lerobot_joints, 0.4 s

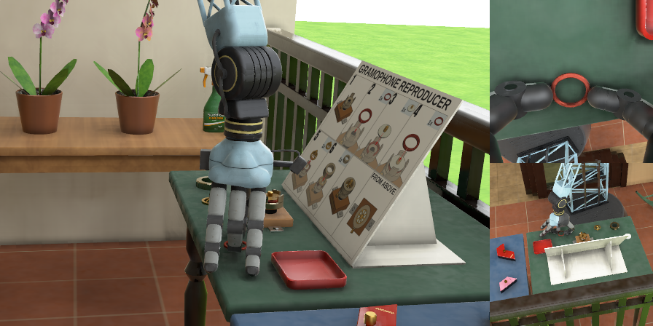R joints 25 50 -23 111 38 27 43, 496 -429 6, -1 -2 -100, -48 -88 2, 33, tips 0 -30 158, 30 117 164, 0 26 160, -30 119 161. Torso joints 480. Camera -1 -1462 453, 42 87 -26, 90 -42 5
{"j1.pos": 25.3, "j2.pos": 49.6, "j3.pos": -23.4, "j4.pos": 110.6, "j5.pos": 37.8, "j6.pos": 27.3, "j7.pos": 42.9, "grip.pos": 21, "thumb_x.pos": 0.0, "thumb_y.pos": -30.0, "thumb_z.pos": 158.0, "index_x.pos": 30.3, "index_y.pos": 117.0, "index_z.pos": 163.6, "middle_x.pos": 0.0, "middle_y.pos": 26.0, "middle_z.pos": 160.4, "ring_x.pos": -30.3, "ring_y.pos": 119.4, "ring_z.pos": 161.3, "t1.pos": 480.4}

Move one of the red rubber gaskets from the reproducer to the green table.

{"j1.pos": 25.2, "j2.pos": 49.4, "j3.pos": -23.6, "j4.pos": 110.6, "j5.pos": 37.6, "j6.pos": 27.5, "j7.pos": 43.0, "grip.pos": 23, "thumb_x.pos": 0.0, "thumb_y.pos": -31.0, "thumb_z.pos": 158.0, "index_x.pos": 30.3, "index_y.pos": 117.4, "index_z.pos": 163.6, "middle_x.pos": 0.0, "middle_y.pos": 27.0, "middle_z.pos": 160.4, "ring_x.pos": -30.3, "ring_y.pos": 119.3, "ring_z.pos": 161.3, "t1.pos": 480.4}
